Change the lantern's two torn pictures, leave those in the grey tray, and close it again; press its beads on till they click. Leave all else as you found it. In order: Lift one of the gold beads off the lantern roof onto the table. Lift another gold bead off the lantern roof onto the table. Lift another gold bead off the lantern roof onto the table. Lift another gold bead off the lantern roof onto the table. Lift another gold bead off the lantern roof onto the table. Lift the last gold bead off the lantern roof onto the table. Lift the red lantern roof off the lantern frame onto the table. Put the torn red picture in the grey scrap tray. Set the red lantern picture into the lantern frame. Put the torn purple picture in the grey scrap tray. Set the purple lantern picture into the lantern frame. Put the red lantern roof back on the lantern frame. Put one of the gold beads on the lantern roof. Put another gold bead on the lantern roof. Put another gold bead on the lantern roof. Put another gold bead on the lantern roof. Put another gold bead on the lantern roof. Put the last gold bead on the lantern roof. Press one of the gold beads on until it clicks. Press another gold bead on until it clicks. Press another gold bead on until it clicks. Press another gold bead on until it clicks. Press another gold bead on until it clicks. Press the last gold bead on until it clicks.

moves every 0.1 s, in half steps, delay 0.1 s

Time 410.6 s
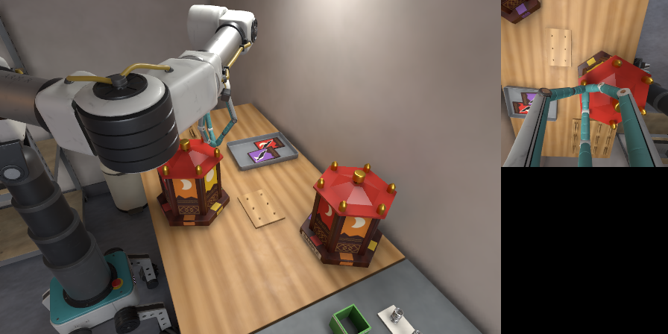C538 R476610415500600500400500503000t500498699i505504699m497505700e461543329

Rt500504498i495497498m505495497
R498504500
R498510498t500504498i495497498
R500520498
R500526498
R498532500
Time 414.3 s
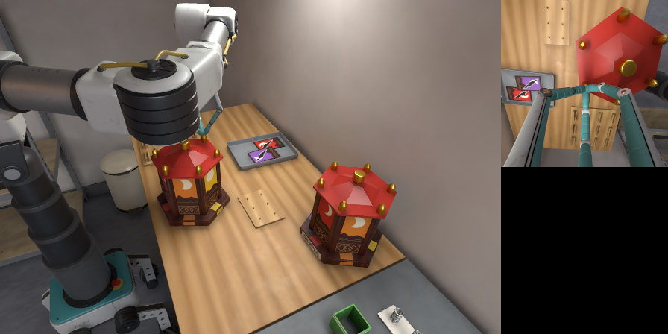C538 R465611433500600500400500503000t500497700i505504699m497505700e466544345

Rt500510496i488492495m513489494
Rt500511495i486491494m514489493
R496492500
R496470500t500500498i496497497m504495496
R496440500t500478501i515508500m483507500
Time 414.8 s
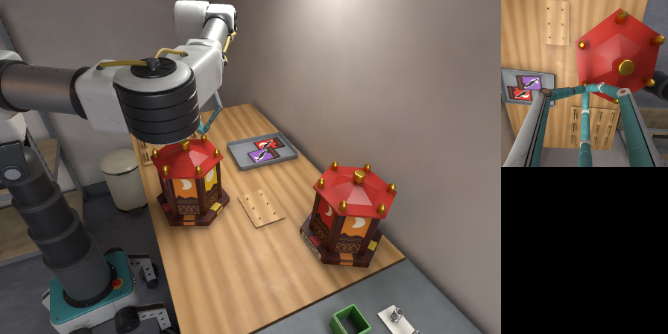C538 R465610433500600500400500503000t500497699i506504699m497505700e466544345

R496412502t500469501i529517500m469516500
R496394502t500466501i529517501m470517501
R496388500e498448504
R496390500e497444510
R496406500e497452506
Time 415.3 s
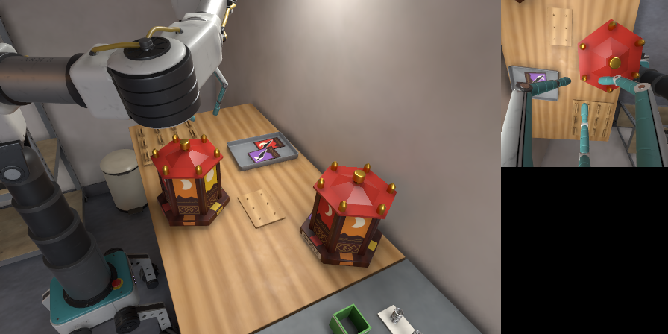C538 R465591433500600501400500503069t500459700i535520699m465521700e466534346

R496426502m499500500e496460502
R496454500e496470500
R496476500
hold
hold
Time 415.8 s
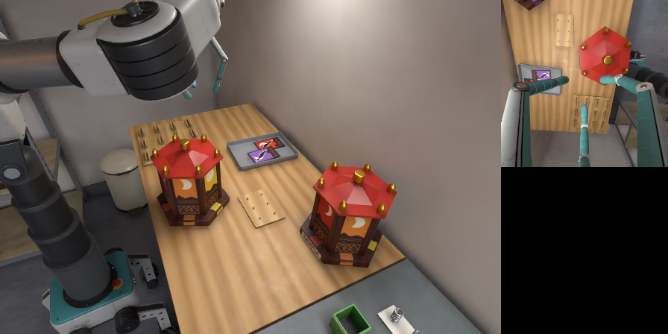C538 R465579433500600500400500503070t500458700i536521699m464521700e465528347

hold
hold
hold
hold
hold
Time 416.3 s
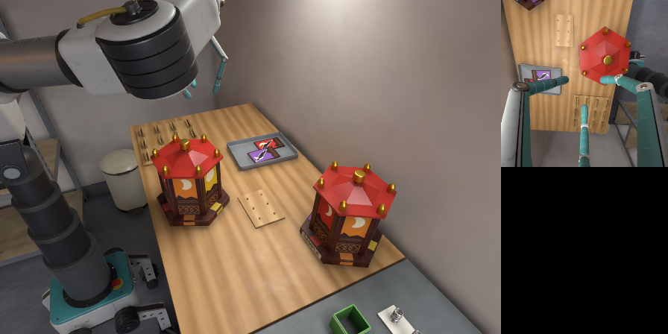C538 R465579433500600500400500503070t500458700i536521699m464521700e465528347

hold
hold
hold
hold
hold
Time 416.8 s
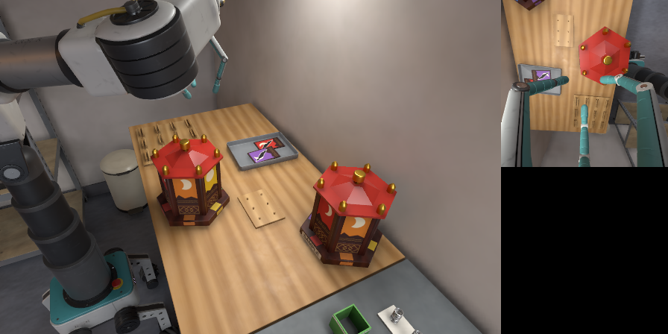C538 R465579433500600500400500503070t500458700i536521699m464521700e465528347

done
